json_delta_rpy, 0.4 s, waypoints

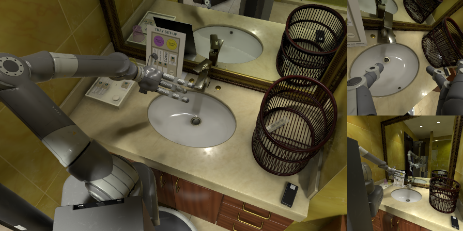R 530 -221 248, 12 -72 -69, -74 -53 42, 113, tips 0 -69 176, 30 125 157, 0 67 178, -30 125 157. Base. Camera -277 -169 1184, 57 -3 -82, -12 -99 -5

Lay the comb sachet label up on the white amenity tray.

{"arm": {"position": {"x": -66.0, "y": -130.9, "z": 34.5}, "rotation": {"roll": 0.9, "pitch": 5.9, "yaw": -7.1}, "grip": 0.75, "thumb": {"thumb_x": 0.0, "thumb_y": 0.1, "thumb_z": 0.1}, "index": {"index_x": 0.0, "index_y": 0.1, "index_z": -0.1}, "middle": {"middle_x": 0.0, "middle_y": 0.4, "middle_z": 0.0}, "ring": {"ring_x": 0.0, "ring_y": 0.4, "ring_z": 0.2}}, "base": {"forward": 0.1, "left": 0.0, "turn_left": 0.0}}
